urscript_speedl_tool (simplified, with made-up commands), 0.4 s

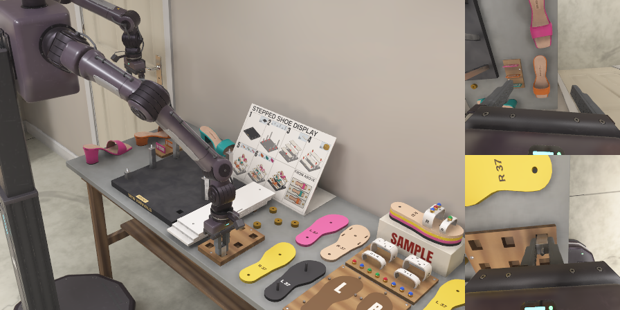R -27 1066 1350, 0 100 0, -74 0 -68, 19. L -405 837 2157, 0 100 0, -56 0 83, 110. Base. Camera 1106, 0 48 88, 100 -1 0

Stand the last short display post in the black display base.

right: speedl(in_tool([-0.019, -0.004, -0.093, 0.03, 0.00, 0.00]), a=5)
right: rq_move(255)
left: speedl(in_tool([0.000, 0.000, 0.000, 0.00, 0.00, 0.00]), a=5)
left: rq_move(0)
set_base([0.000, 0.000, 0.000])
